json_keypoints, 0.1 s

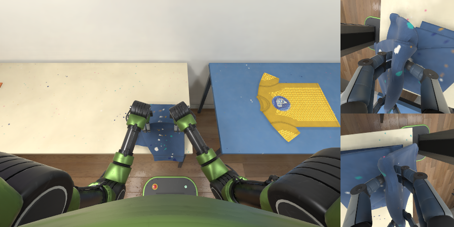R 423 -41 930, -26 1 -97, -97 4 26, 5, tips 0 -23 143, 12 -2 145, -12 -1 145. L 433 131 928, -25 -3 -97, 96 10 -25, 8, tips 0 12 142, 12 -12 146, -12 -13 146. Base. Head 0 63. Camera 96 0 1774, 45 0 -89, 0 -100 0
{"right": {"points": [453.6, -42.3, 1045.8, 434.8, -41.4, 926.7, 411.1, -40.5, 933.0], "thumb": [0.0, -22.9, 143.0], "index": [11.5, -1.6, 145.1], "middle": [-11.5, -0.9, 145.0]}, "left": {"points": [463.4, 134.1, 1044.2, 446.4, 132.4, 924.6, 419.7, 129.7, 931.6], "thumb": [0.0, 12.2, 142.1], "index": [11.5, -12.4, 146.0], "middle": [-11.5, -12.8, 145.7]}, "base": [0.0, 0.0, 0.000], "head": [0.001, 1.100]}

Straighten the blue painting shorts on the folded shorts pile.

{"right": {"points": [476.6, -42.1, 1042.2, 455.7, -41.0, 923.6, 436.4, -40.3, 928.7], "thumb": [0.0, 2.3, 132.7], "index": [11.5, -22.1, 132.6], "middle": [-11.5, -21.7, 132.1]}, "left": {"points": [487.3, 133.4, 1041.6, 466.8, 131.2, 922.9, 447.5, 129.3, 928.0], "thumb": [0.0, -9.9, 130.0], "index": [11.5, 9.3, 135.9], "middle": [-11.5, 7.9, 135.7]}, "base": [0.1, 0.0, 0.000]}
